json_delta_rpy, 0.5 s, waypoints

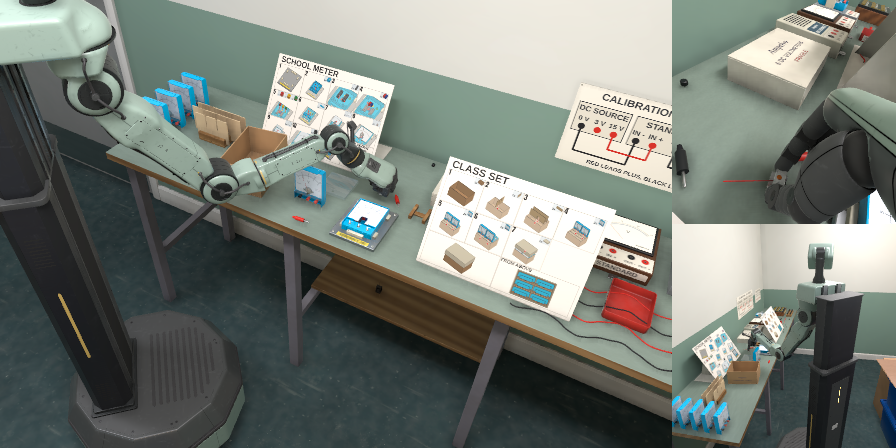R 805 85 834, 23 30 -93, 79 -61 0, 4, tips 19 40 148, 22 73 149, 8 52 86, -13 48 76. Base. Camera 282 -1187 1947, 21 70 -68, 96 -26 2

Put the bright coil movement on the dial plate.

{"arm": {"position": {"x": -2.6, "y": -1.9, "z": 12.9}, "rotation": {"roll": 0.0, "pitch": 0.1, "yaw": -0.9}, "grip": 0.00, "thumb": {"thumb_x": 1.1, "thumb_y": 10.2, "thumb_z": -2.9}, "index": {"index_x": 1.4, "index_y": -9.6, "index_z": -3.0}, "middle": {"middle_x": 0.1, "middle_y": 0.2, "middle_z": -7.3}, "ring": {"ring_x": 0.0, "ring_y": 1.4, "ring_z": -5.7}}}
